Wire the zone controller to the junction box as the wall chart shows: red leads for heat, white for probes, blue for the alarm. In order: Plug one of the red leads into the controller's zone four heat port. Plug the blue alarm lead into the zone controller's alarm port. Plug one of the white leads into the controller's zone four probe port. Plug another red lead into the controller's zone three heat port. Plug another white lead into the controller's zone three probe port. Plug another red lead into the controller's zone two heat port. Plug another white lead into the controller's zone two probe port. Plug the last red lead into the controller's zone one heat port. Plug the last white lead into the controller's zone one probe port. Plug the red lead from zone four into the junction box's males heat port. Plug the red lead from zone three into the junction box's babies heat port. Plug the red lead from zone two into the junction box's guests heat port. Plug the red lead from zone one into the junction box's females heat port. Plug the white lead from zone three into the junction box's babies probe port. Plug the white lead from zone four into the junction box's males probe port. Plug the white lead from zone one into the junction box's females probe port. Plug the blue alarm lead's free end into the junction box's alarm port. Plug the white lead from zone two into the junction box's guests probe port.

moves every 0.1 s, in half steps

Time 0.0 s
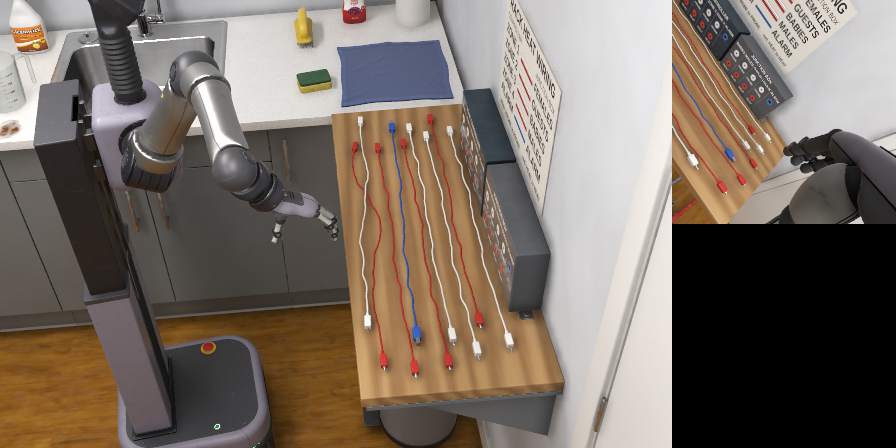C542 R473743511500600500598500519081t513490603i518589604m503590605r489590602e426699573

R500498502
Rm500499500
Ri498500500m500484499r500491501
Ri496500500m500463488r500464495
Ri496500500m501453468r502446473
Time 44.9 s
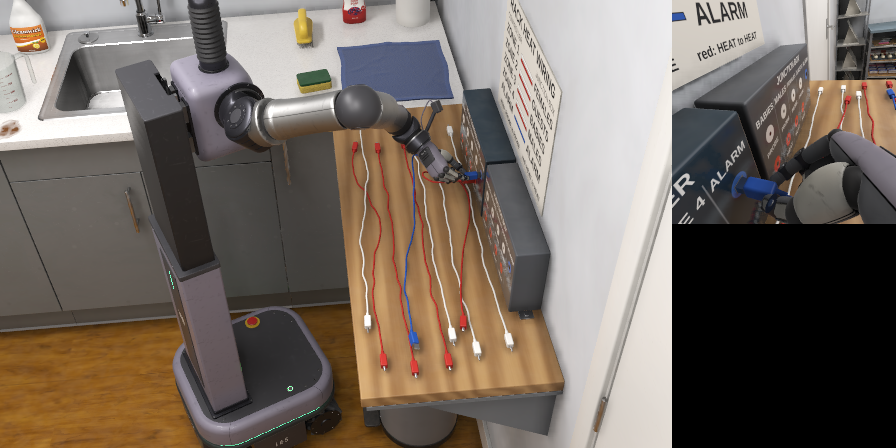C542 R560803619581558510502513401002t510530604i514550605m505537553r491536547e500730587

R513500509510506501500t507532483i506468481
R517498510514510500500
R523498511516512502500r500501500
R528500513518512502500
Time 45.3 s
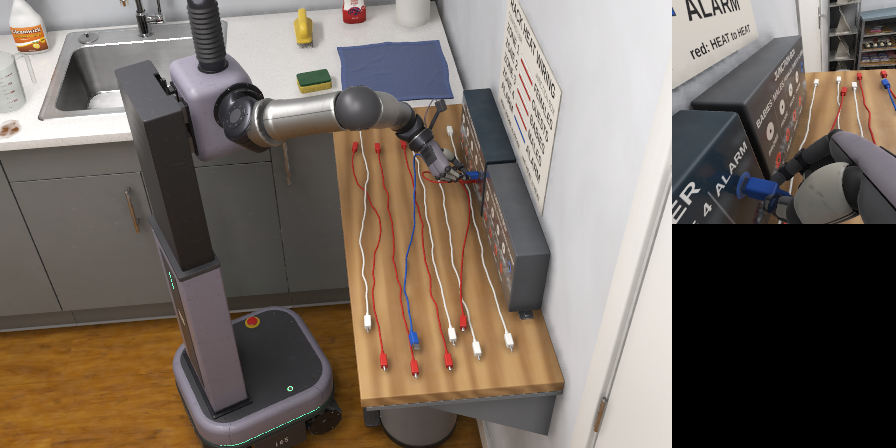C542 R561802620581558509497520402000t508531603i513550605m505538553r491536547e500731587

R532500512514508500500
R534502512510504499500
R527502511506502499500
R523502511
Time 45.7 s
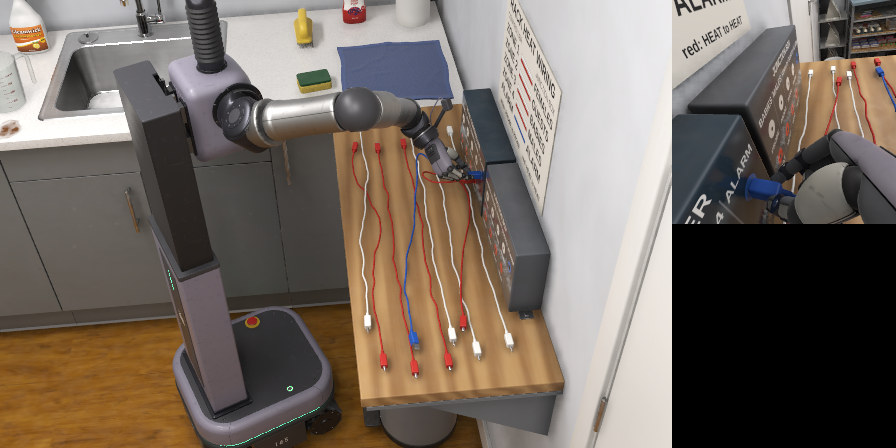C542 R562802620581558509492527404000t506532603i513551605m505538553r491537547e500731587

hold
hold
hold
R515502508494492499500t506516494i503481493
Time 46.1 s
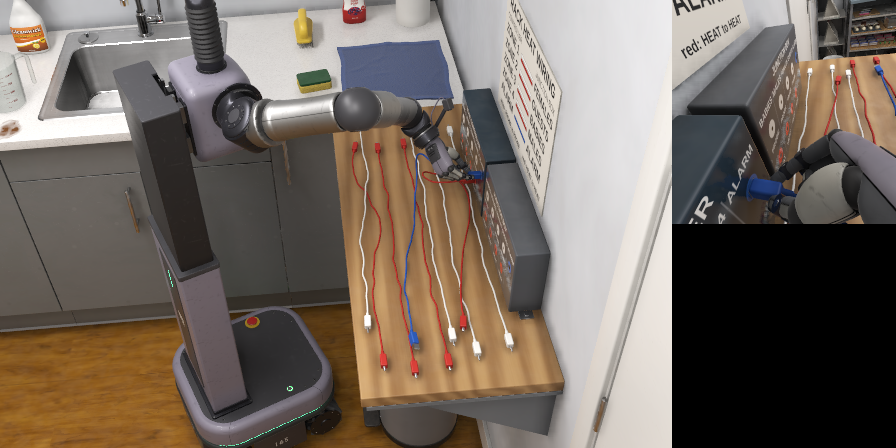C542 R563802620581558509491527404000t505533602i513551605m505538553r491537547e501732587

R507500505488488497500t500499500i500499500
R502500502481486496500t500498500i500501500
R496500500481486496500t501497500i500502499
R490498497484488498500t501496500i500502499
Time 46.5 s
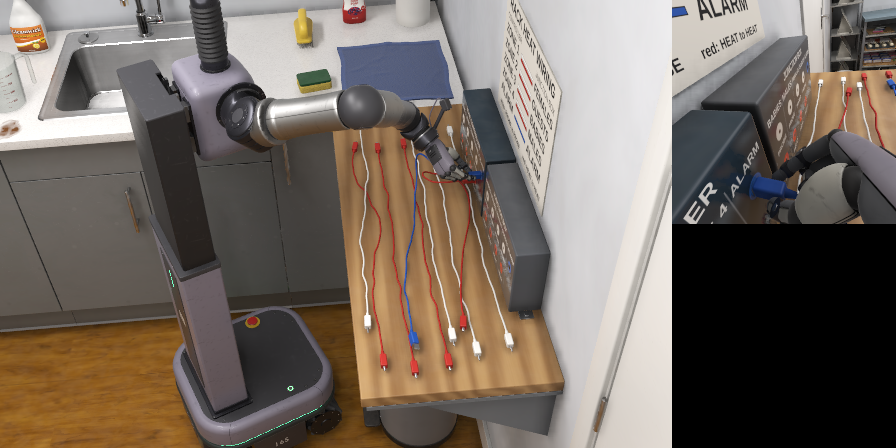C542 R563802620581558510499518402004t505530602i513555606m505538553r491537547e500731588

R484492500488488497500t502493501i500503500m500500502r500499502
R471476507492488499500t505493502i500503500r500499504
R456464521494482499500i500501500m500498504r500499504e479486476
R451472546494466501500t505497501i500499500m500497505r500499504
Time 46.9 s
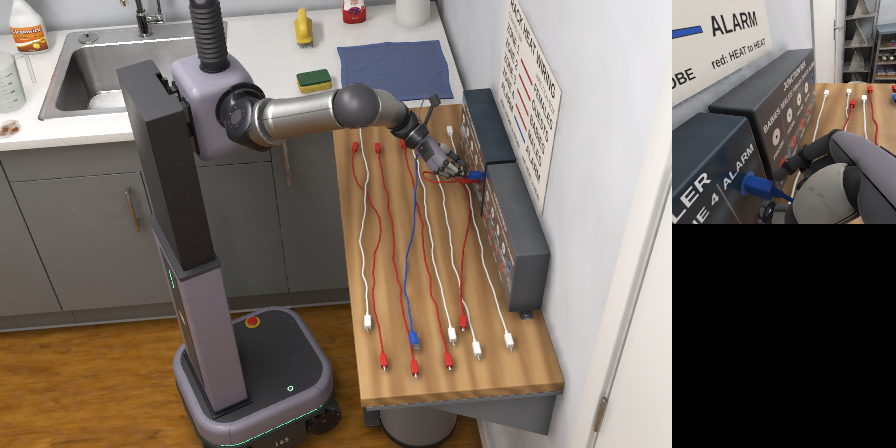C542 R559799621581558513507513401011t509524604i513558605m505537555r491535551e498729586

R451490566492452501500m500499506r500499504
R462508577492442501500
R471516578490438499500t501500500m500501503r500499503
R478520573492438499500
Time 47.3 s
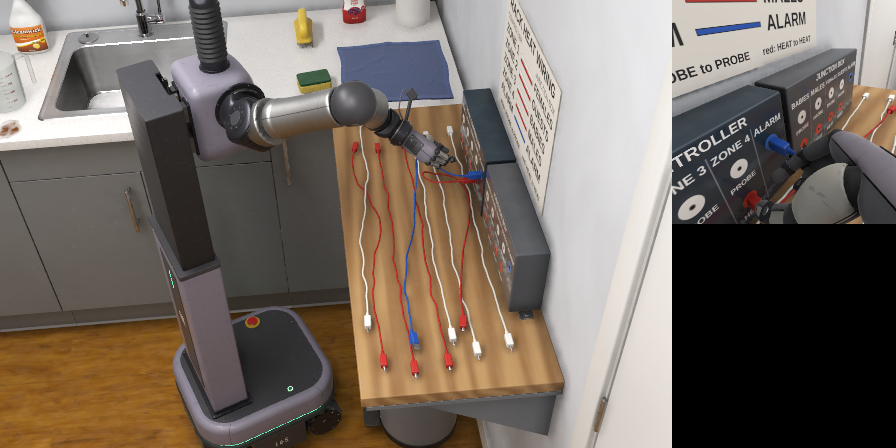C542 R551800635571559537541507409011t512523604i513556606m505536562r491534555e497727585

R482520571492436501500
R484520568492436501500
R488518568490436501500
R490518568490438501500
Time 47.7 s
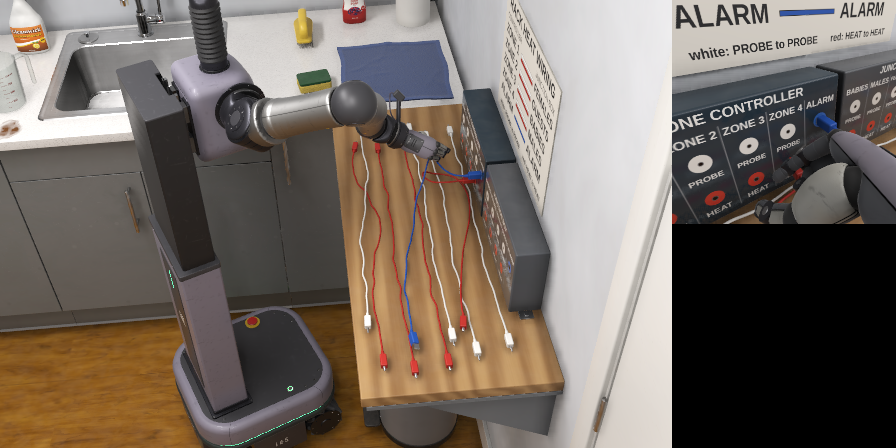C542 R548803648553562558572503431011t512523604i513556606m505536562r491534556e497727586

R494518567490438501500
R494520569492438501500
R494520571492436501500
R495522575492436501500
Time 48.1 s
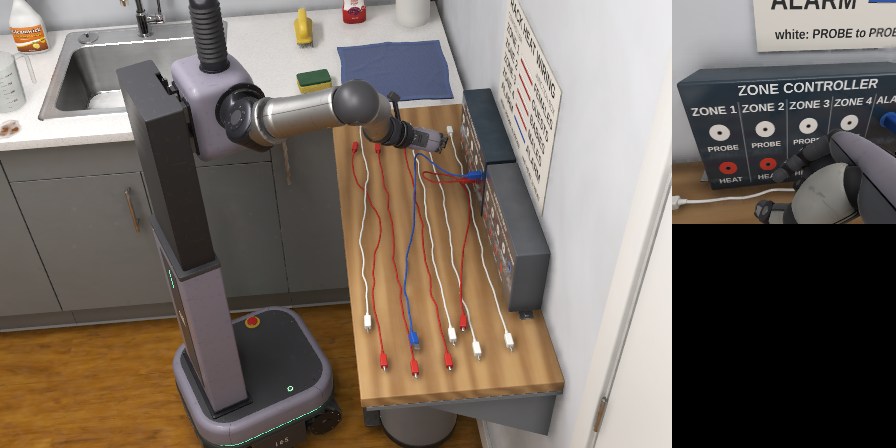C542 R547807660528566570593501462011t512523604i513556606m505536562r491534556e498728587

R497526579492436499500
R496534585492438501500
R496542589492440501500
R495550583494456501500
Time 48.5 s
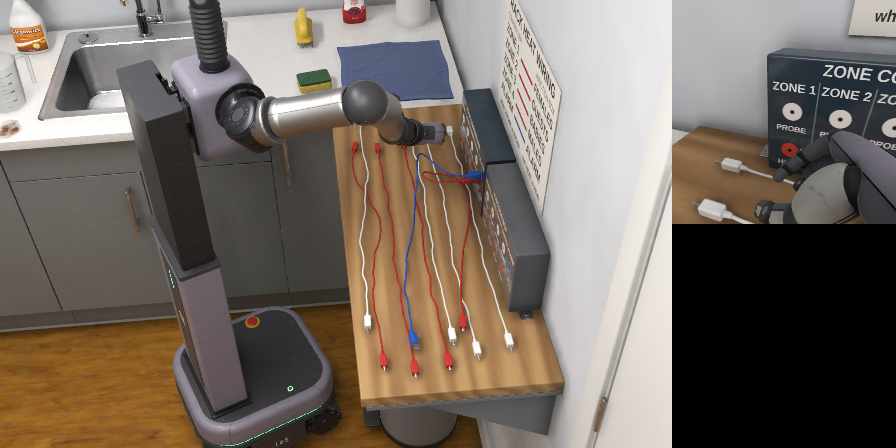C542 R545814675501570572600500498011t512523604i513556606m505536562r491534556e503731593

R494552571496474500500
R495538547
hold
hold
